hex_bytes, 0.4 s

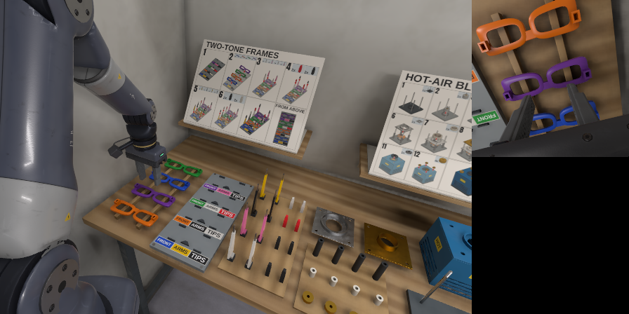R -229 492 594, 0 100 1, -92 0 40, 46. Camera 568, 4 55 83, 100 -8 0

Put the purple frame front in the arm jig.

83C7AA9B6800800800942
